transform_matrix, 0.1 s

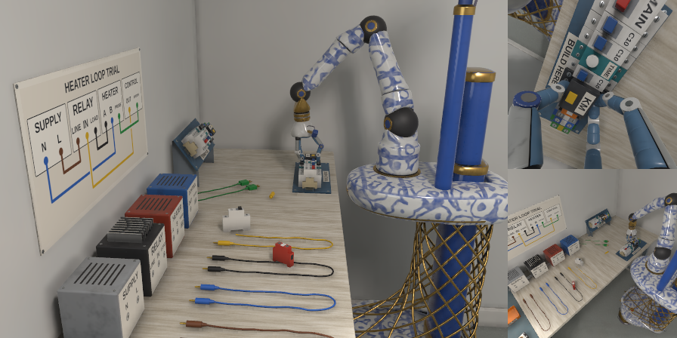R 379 -109 71, -9 1 -100, 100 0 -9, 24, tips 0 -45 148, 5 6 142, -5 6 142. Base. Camera 360 1701 647, 11 -94 -32, -99 -11 -1
matrix: 0.004 0.996 -0.094 0.379 1.000 -0.003 0.009 -0.109 0.009 -0.094 -0.996 0.071; gripper: 0.024; thumb: 0.000 -0.045 0.148; index: 0.005 0.006 0.142; middle: -0.005 0.006 0.142
base: 0.000 0.000 0.000

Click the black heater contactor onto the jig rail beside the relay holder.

matrix: 0.012 0.998 -0.069 0.378 1.000 -0.011 0.014 -0.108 0.013 -0.069 -0.998 0.073; gripper: 0.009; thumb: 0.000 -0.020 0.143; index: -0.012 -0.008 0.128; middle: 0.011 -0.008 0.128
